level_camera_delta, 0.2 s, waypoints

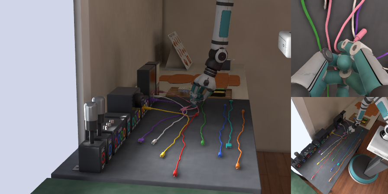R 236 490 2071, -39 92 -6, -43 -12 89, 17, tips 0 18 120, 10 -6 148, 5 10 148, 17 -13 98, 23 8 76. Base. Camera 519, 0 21 98, 100 0 0

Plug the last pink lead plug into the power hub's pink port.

R501486500499500504505t500510480i498503499m500496499r495496495l496498517 B500500500
